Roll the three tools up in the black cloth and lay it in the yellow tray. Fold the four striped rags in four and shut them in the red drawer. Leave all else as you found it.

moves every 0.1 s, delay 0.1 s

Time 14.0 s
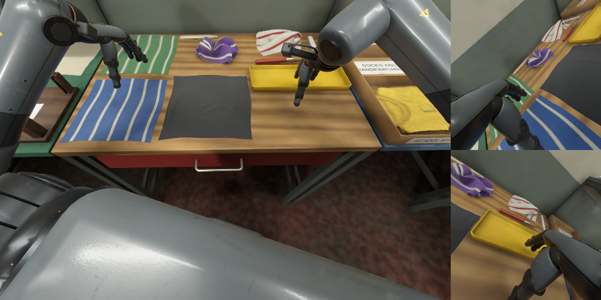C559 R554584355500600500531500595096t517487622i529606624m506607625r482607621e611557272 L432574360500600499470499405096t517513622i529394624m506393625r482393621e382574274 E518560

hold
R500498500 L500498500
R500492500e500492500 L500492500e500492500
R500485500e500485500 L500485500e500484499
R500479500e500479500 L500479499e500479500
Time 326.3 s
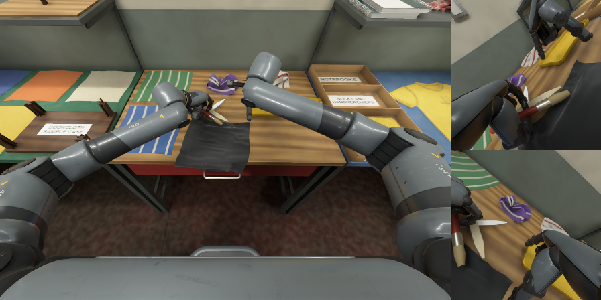C554 R523611382500600491508509599071t517487622i529605624m506544575r487540567e590572301 L477623386511598518450521416005t517470608i525441609m506456565r487458558e400582290 E500555

L500493499
L499495499
L499497500
L500499500
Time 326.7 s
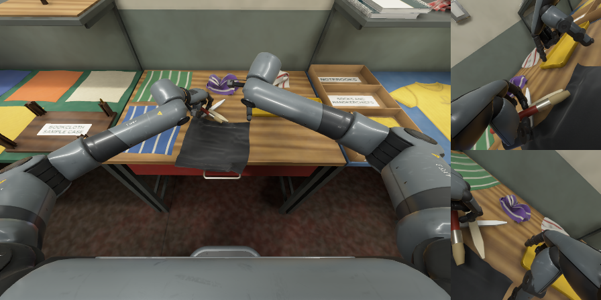C554 R523611382500600491508509599071t517487622i529605624m506544575r487540567e590572301 L477620386511598517450520416005t517470608i525441609m506456565r487458558e400581290 E500555

hold
hold
hold
hold
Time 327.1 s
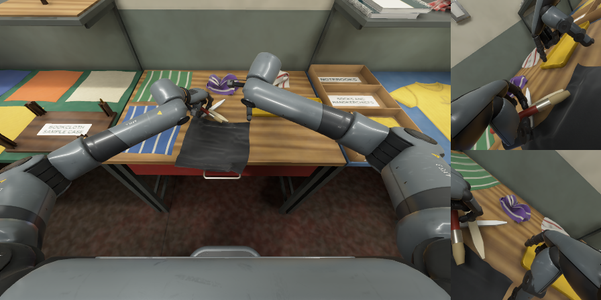C554 R523611382500600491508509599071t517487622i529605624m506544575r487540567e590572301 L477620386511598517450520416005t517470608i525441609m506456565r487458558e400580290 E500555

hold
hold
hold
hold
hold
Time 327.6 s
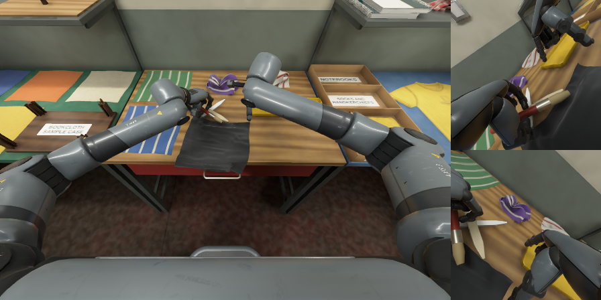C554 R523611382500600491508509599071t517487622i529605624m506544575r487540567e590572301 L477620386511598517450520416005t517470608i525441609m506456565r487458558e400580290 E500555

hold
hold
hold
hold
hold
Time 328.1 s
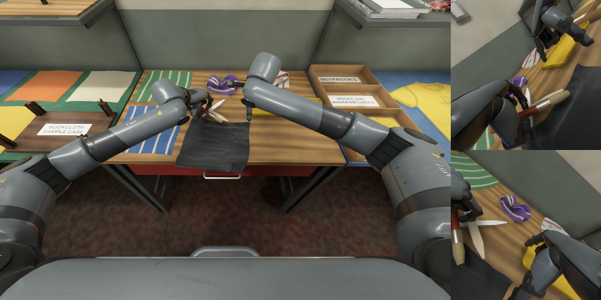C554 R523611382500600491508509599071t517487622i529605624m506544575r487540567e590572301 L477620386511598517450520416005t517470608i525441609m506456565r487458558e400580290 E500555

hold
hold
hold
hold
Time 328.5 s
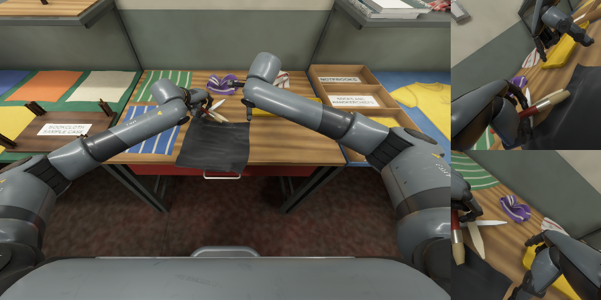C554 R523611382500600491508509599071t517487622i529605624m506544575r487540567e590572301 L477620386511598517450520416005t517470608i525441609m506456565r487458558e400580290 E500555

hold
hold
hold
hold
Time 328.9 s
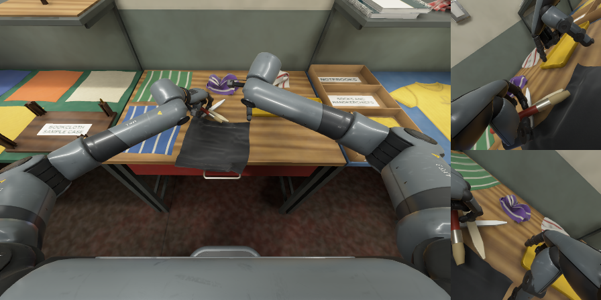C554 R523611382500600491508509599071t517487622i529605624m506544575r487540567e590572301 L477620386511598517450520416005t517470608i525441609m506456565r487458558e400580290 E500555

hold
hold
hold
hold
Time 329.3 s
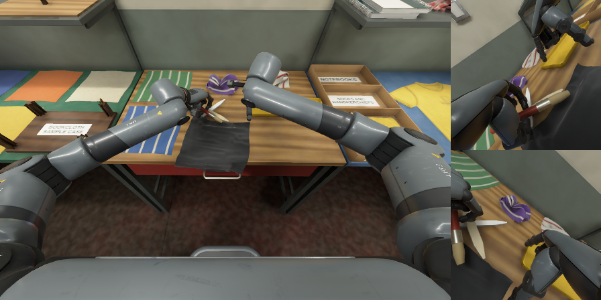C554 R523611382500600491508509599071t517487622i529605624m506544575r487540567e590572301 L477620386511598517450520416005t517470608i525441609m506456565r487458558e400580290 E500555

hold
hold
hold
hold
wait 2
